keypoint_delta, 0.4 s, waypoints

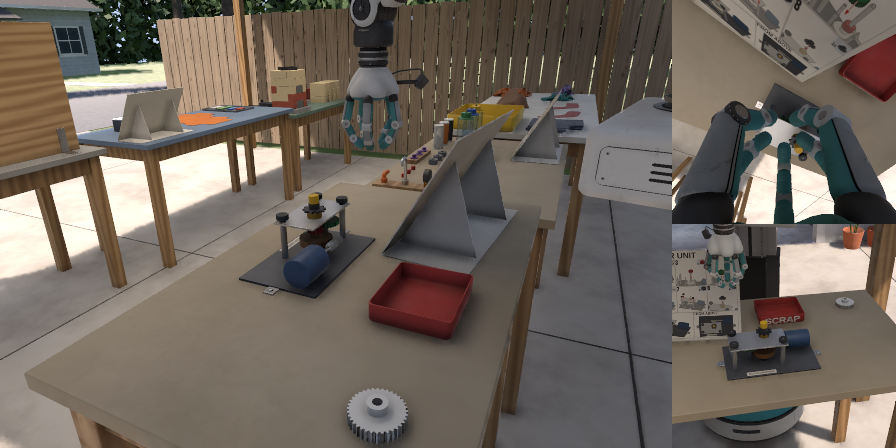R 72 199 953, 0 100 0, -79 0 -62, 34, tips 0 -27 146, 23 -7 146, 14 19 145, -14 19 145, -23 -7 146. Camera 438, -1 37 93, 100 3 0

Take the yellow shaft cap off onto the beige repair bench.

R468510489473500478525500521t500520489i473508483m484477484r516477484l527508483
